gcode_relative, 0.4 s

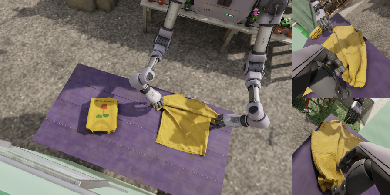R 509 -185 48, 2 10 -99, 17 98 10, 36, tips 15 21 125, 23 73 125, 5 73 125, -13 73 122, -34 73 109. L 504 244 48, 1 -10 -99, -8 99 -10, 37, tips 15 -21 124, 23 -73 125, 5 -73 125, -13 -72 121, -34 -73 109. Base. Camera 974 -103 1138, -39 -13 -91, -33 94 1

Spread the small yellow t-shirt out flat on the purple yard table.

T1 G91 G1 X4.6 Y-3.3 Z27.8 A-0.1 B-0.1 C-1.3 S36.3
T2 G91 G1 X4.5 Y4.3 Z27.8 A-0.2 B0.2 C2.5 S36.7
